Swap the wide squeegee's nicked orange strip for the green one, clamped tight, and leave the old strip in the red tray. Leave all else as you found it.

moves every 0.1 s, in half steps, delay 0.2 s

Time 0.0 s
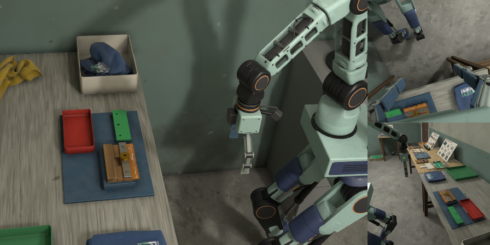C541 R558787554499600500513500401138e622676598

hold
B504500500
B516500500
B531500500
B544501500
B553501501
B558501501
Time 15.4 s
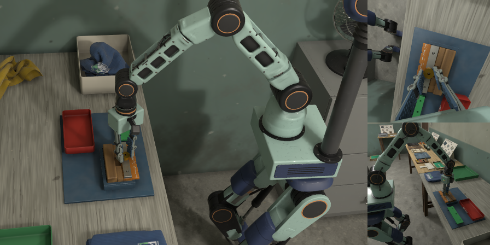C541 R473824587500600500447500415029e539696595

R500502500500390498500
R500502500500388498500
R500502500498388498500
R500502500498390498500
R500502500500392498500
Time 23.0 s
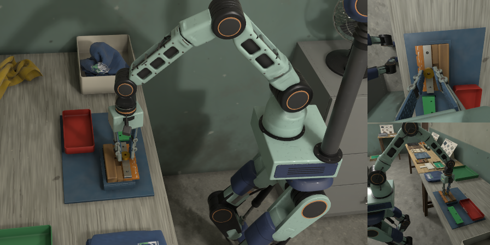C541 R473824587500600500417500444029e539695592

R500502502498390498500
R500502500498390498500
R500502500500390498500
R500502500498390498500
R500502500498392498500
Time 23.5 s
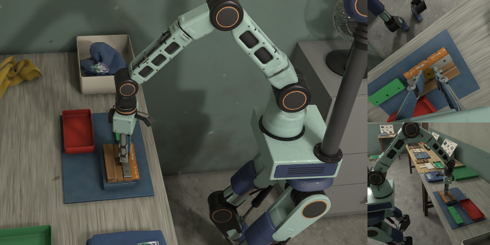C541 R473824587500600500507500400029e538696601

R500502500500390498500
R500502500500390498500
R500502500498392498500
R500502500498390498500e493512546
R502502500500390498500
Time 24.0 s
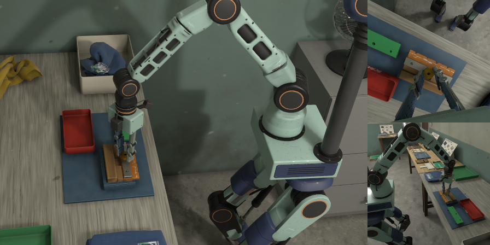C541 R473824587499600500589501455029e537697611

R502502500500390498500
R502502500500390498500
R500502500499390496500
R500502500499390496500
R502502500500390498500
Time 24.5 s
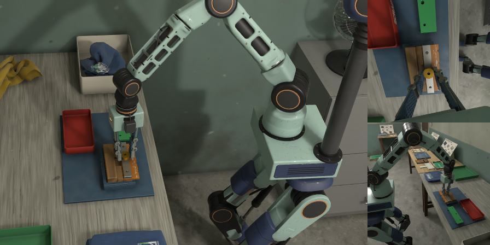C541 R473824587499600500584501555029e535701621

R502502500500390498500
R502502500500390498500
R502502500500396498500
R502502500500430498500
R502502500500468498510
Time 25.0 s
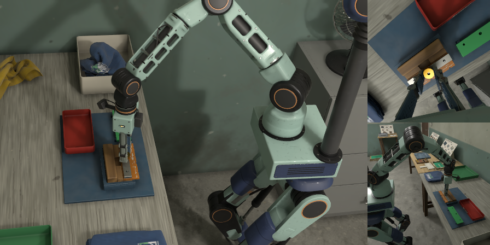C541 R473824587499600500496500600029e534706631

R502502500500490500500
R500500500500498500500
hold
hold
hold
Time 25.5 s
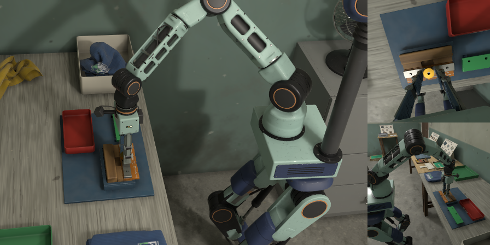C541 R473824587500600500473500596039e533707632

R500500500500546500500e500494490
R500500500502594500500
R500500500502610500500
R498500500500610502500
R500500502500612502500
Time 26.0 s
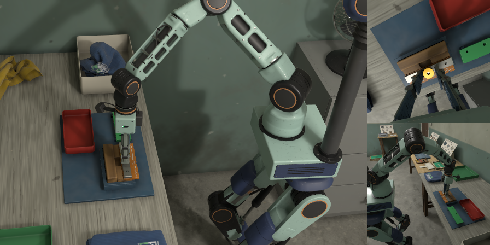C541 R473824587500600500527500596039e534704627

R500498500500610500500
R500498498502610500500
R500500500502612500500
R500500500500612502500
R500500500500610500500
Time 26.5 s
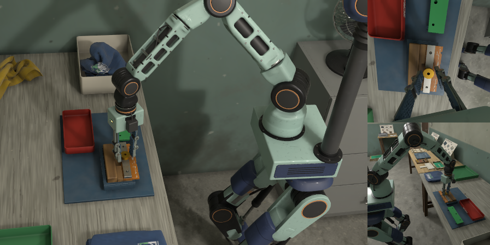C541 R473824587500600500594500535039e536699617

R500500500502610500500
R498500500502610500500
R500500500500610500500
R500498500500612500500
R500500500502610500500
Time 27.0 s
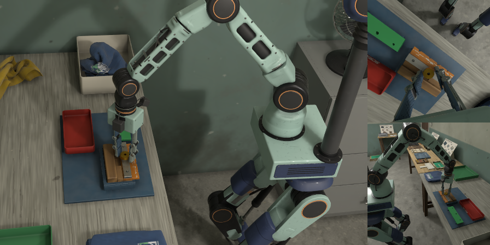C541 R473824587500600500577500436039e537696607

R500500500502610500500e505496471
R500500500500612502500
R500500500500612502500
R500500500500610500500
R500500500500610500500
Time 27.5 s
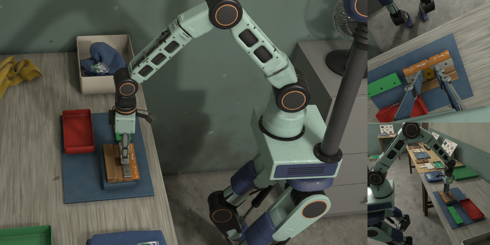C541 R473824587500600500483500401039e539695598

R500500500502610500500
R500500500502612500500
R500500498500612500500
R500500500500612500500
R500500500500610500500
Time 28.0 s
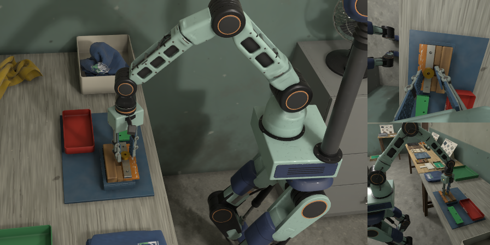C541 R473824587500600500406500466039e540696588

R500500500500610500500
R502500500500610500500
R500500500502610500500
R500500500502610500500
R500500500500602500500
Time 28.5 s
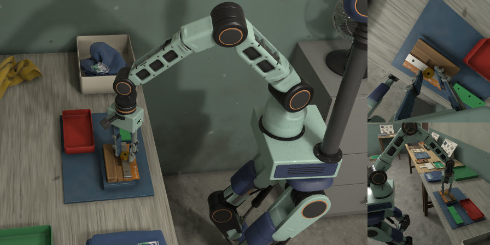C541 R473824587500600500423500564039e541698579

R500500500500564500500
hold
hold
R500500500500500500481
hold
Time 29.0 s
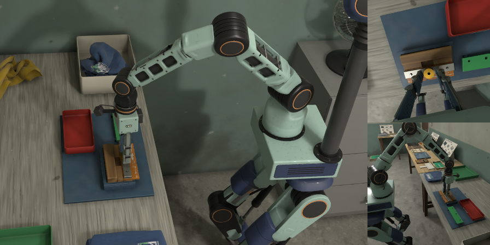C541 R473824587500600500473500596039e541699574

hold
hold
hold
hold
R500500500500492500500
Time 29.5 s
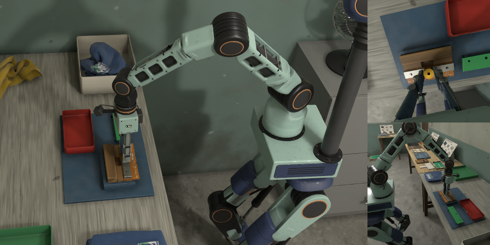C541 R473824587500600500473500596029e541699574

R500500500500452500500
R500500500500412500500
R500502500500394500500
R500502502500390500500
R500502502500390500500e495490543
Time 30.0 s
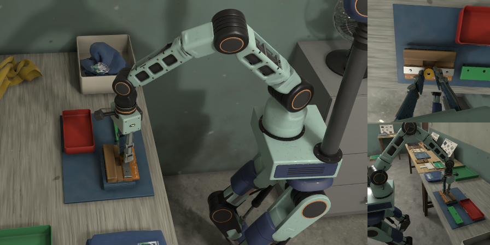C541 R473824587500600500435500576029e541698579

R500502502500390500500
R500502502500390500500
R500502502500390500500
R500502502498390498500
R500502502500390498500
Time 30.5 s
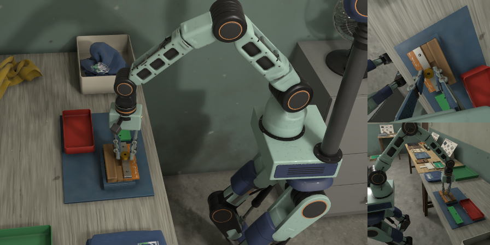C541 R473824587500600500402500481029e540696589

R500502502500390500500
R500502500498390500500
R500502500500390498500
R500502500500390500500
R500502500498392500500
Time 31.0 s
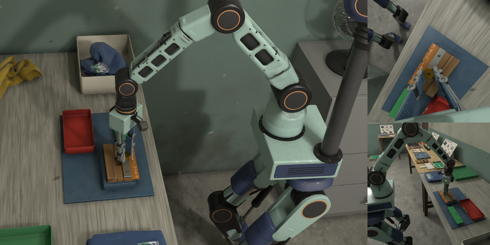C541 R473823587500600500466500406029e539695598

R500502500500390498500
R500502500500390498500
R500502500498390498500
R500502500498390498500
R500502500500390498500
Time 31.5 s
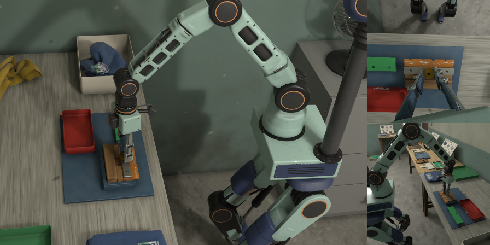C541 R473823587499600500572501430029e538696607

R500502500500390498500
R500502500500390498500e491514544
R502502500500390498500
R502502500499392496500
R502500500499390496500
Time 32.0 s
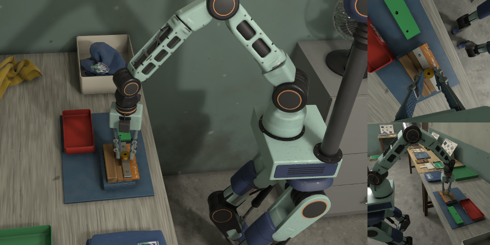C541 R473823587499600500597501526029e536699618

R502500500499390496500
R502500500500390498500
R502500500500388498500
R502500500500390498500
R502500500500398498500
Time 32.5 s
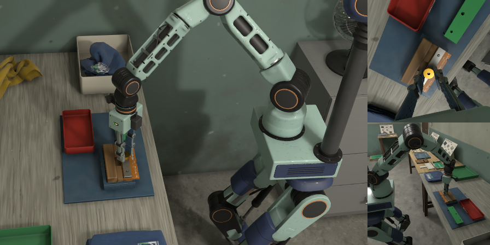C541 R473823587499600500536501593029e534703628

R502500500502430498500
R502500500502468498510
R502500500500490498500
hold
hold
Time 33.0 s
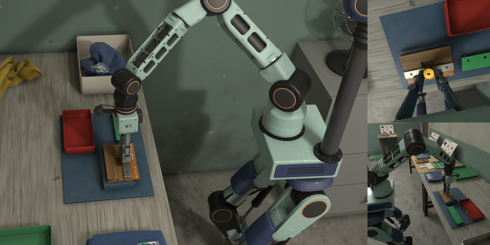C541 R473823587500600500473500596036e533707633

hold
hold
R500500500502546500500
R500500500502594502500
R500500500500612502500
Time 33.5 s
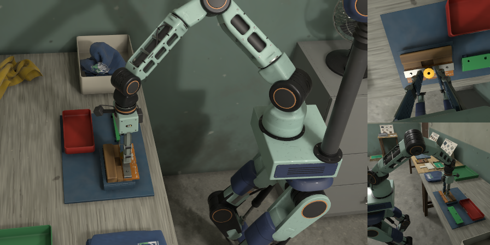C541 R473823587500600500496500600039e533706631

R500500502500612500500
R500500502500610500500e505484469
R500500498502610500500
R500500500502612500500
R498500500500612502500
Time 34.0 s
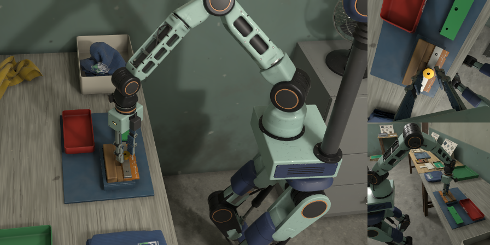C541 R473823587500600500585500553039e535701622

R500498500500610502500
R502498500502610500500
R500500500502610500500
R498502500500610500500
R500500500500612500500
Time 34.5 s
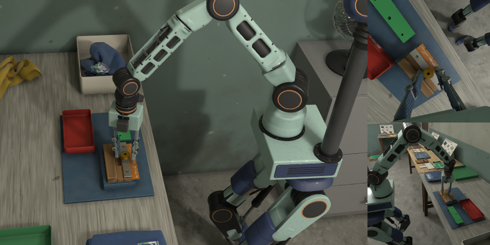C541 R473823587500600500593500463039e537697611

R500498500500612500500
R500500500502610500500
R500502500502610500500
R500500498500610500500
R500498500500610502500
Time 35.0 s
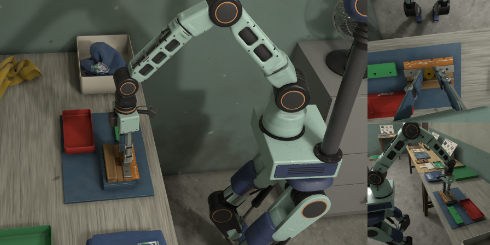C541 R473823587500600500504500400039e538696601

R500500500502612500500
R500500500502612500500
R500500500500610500500e504500473
R500500500500610500500
R500500500500610500500
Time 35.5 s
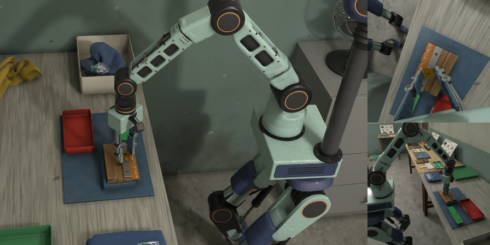C541 R473823587500600500421500438039e539695592

R500500498502610500500
R500500500502610500500
R500502500500612500500
R500502500500610500500
R500500500502612500500
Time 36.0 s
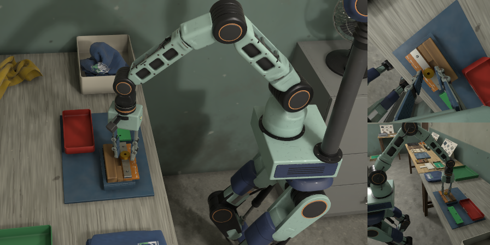C541 R473823587500600500407500537039e540697583

R500500500502610500500
R500500500502602500500
R500500500500564500500
hold
hold
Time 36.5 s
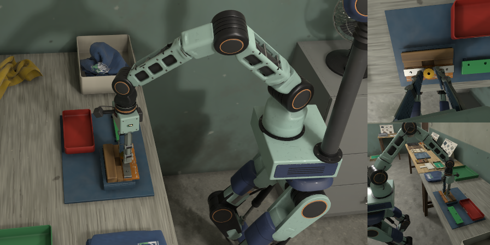C541 R473823587500600500472500596039e541699574

R500500500500498500481
hold
hold
hold
hold
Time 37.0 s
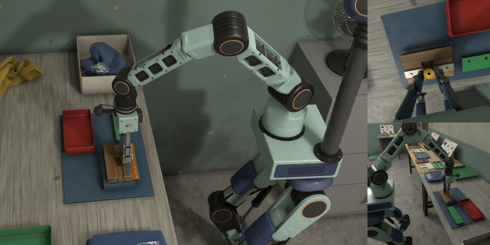C541 R473823587500600500473500596029e541699574

hold
R500500500500494500500
R500500500500456500500
R500500500500414500500
R500500502500396500500
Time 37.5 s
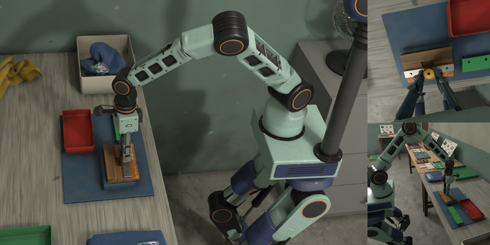C541 R473823587500600500452500588029e541699576

R500500502500394500500
R500500502500394500500
R500500502500392500500
R500500500498392500500e497492543
R500500500498392500500
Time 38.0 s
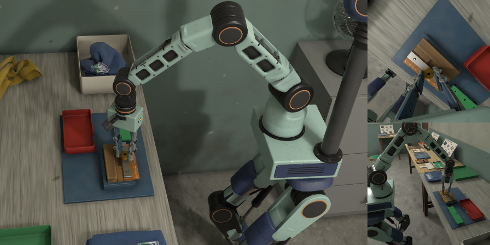C541 R473823587500600501400500506029e540696584

R500500500498394500500
R500500500498394500500
R500500500498394500500
R500500500498392498500
R500500500498394498500
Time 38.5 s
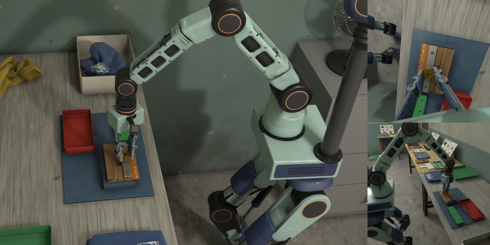C541 R473823587500600501434500425029e540695594

R500500500498394498500
R500500500498392498500
R500500500498392498500
R500500500498394498500
R500500500498394498500
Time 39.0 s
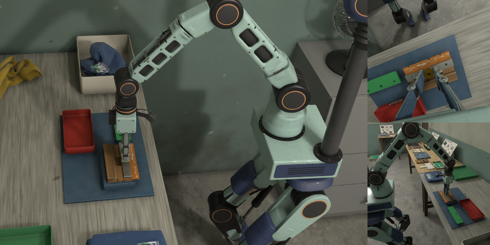C541 R473823587500600501529501404029e538695603

R500500500498392498500
R500500500498394498500
R502500500500392498500e493512544
R502502500500392498500
R500500500498394498500
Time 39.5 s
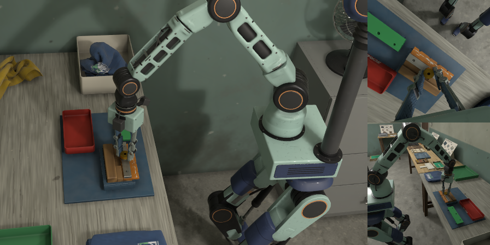C541 R473823587499600501596501473029e537697612

R500500500500394498500
R502500500500392498500
R502500500500392498500
R502500500500394498500
R502500500499392496500
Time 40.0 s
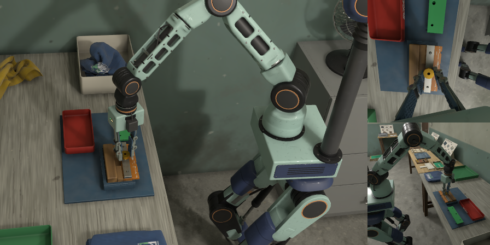C541 R473823587499600500574501567029e536701622

R502500500502394498500
R502500502502394498500
R502500502500392498500
R502500500500402498500
R502496502500438500500
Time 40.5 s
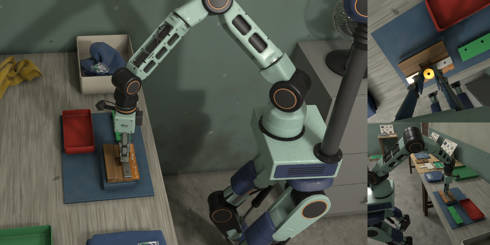C541 R473823587500600500483500598029e534706632

R502492502
hold
R500496500502500498500
R500498500
hold
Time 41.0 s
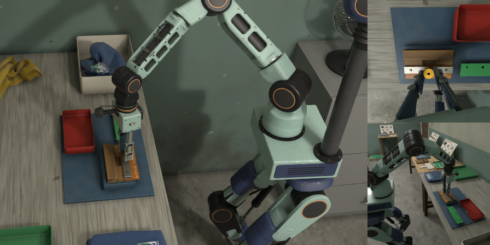C541 R473821587500600500456500590029e534707634

hold
R500494500
R500488500
R500484500
R498482502
R492476513500506500500
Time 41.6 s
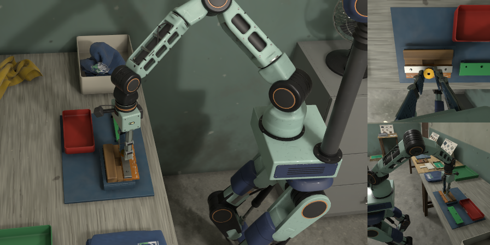C541 R473820587500600500456500590029e535706634

R483474529500512500500
R468482554498516500500
R458492574500520500500
R449498585500524500500
R449500585500524500500
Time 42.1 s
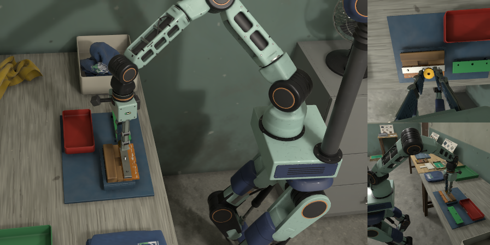C541 R468815596500600500465500594029e536707638

R451504583500524502500
R455510581502522502500e488532524
R465526558502518502500
R476544538500516500500
R489562518500514502500
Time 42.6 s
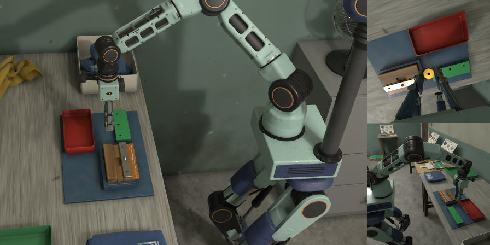C541 R454817619500600500488500599029e533715644

R497574507502510502500
R500564500502506502500
R500546498
R502528500
R502516498500500500515
